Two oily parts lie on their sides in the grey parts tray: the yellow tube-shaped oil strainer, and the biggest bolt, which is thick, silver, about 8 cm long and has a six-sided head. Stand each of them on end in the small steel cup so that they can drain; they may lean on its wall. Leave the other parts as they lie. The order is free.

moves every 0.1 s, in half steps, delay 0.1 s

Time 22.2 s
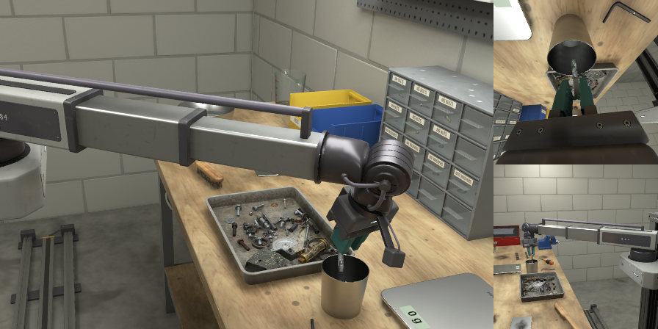C525 R541627440481592536412500453016e526583432

R500560500e500548500
R500558500e500548500
R500554500e502548499
R500542500e503544497
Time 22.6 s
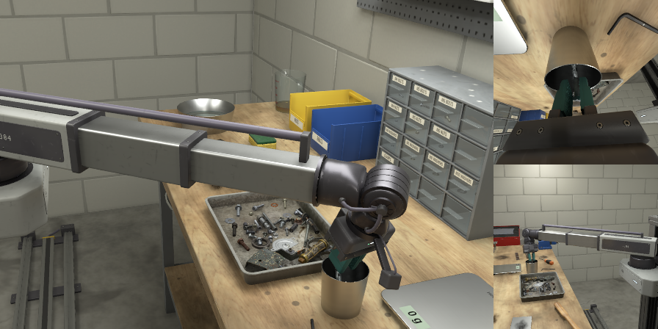C525 R541637440481591536412500453016e527593432

hold
hold
R500498500
hold
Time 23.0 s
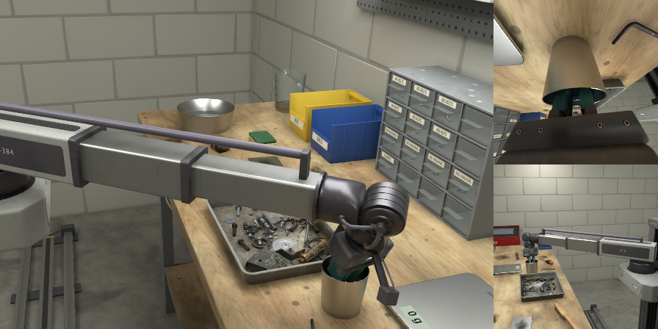C525 R541643441480591537412500453016e527598431

hold
R500500500500500500505
hold
hold
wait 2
